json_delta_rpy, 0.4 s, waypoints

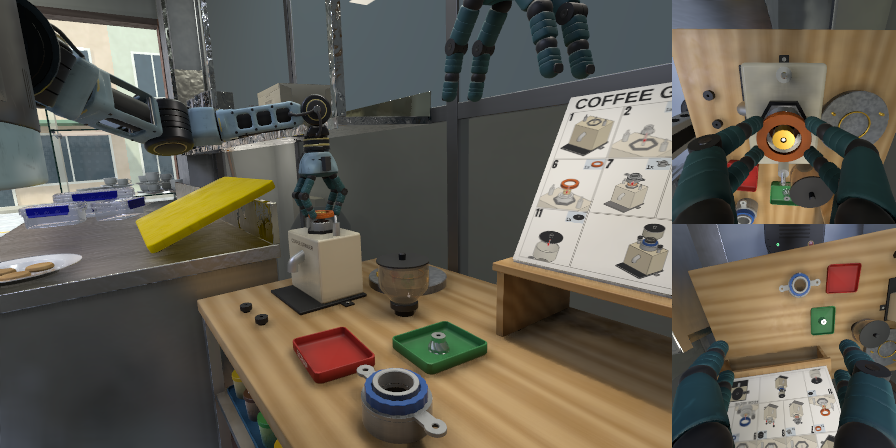R 565 -78 389, 0 0 -100, 0 100 0, 112, tips 19 -66 131, 19 66 131, -19 66 131, -19 -66 131. L 529 433 198, 0 0 -100, 99 16 0, 42, tips 19 29 131, 19 -29 131, -19 -30 131, -19 30 131. Base. Camera 256 -387 324, 35 92 -18, 93 -36 -6

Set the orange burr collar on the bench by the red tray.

{"right": {"position": {"x": -0.1, "y": -0.1, "z": 0.0}, "rotation": {"roll": 0.1, "pitch": 0.0, "yaw": 0.0}}, "left": {"position": {"x": -29.5, "y": -30.8, "z": 37.5}, "rotation": {"roll": 0.0, "pitch": -0.1, "yaw": 5.6}, "grip": 0.24, "thumb": {"thumb_x": -0.3, "thumb_y": -9.5, "thumb_z": -1.7}, "index": {"index_x": 0.0, "index_y": 14.9, "index_z": -3.6}, "middle": {"middle_x": 0.0, "middle_y": 15.7, "middle_z": -3.6}, "ring": {"ring_x": 0.0, "ring_y": -15.4, "ring_z": -3.6}}, "base": {"forward": -0.1, "left": 0.0, "turn_left": 0.0}}
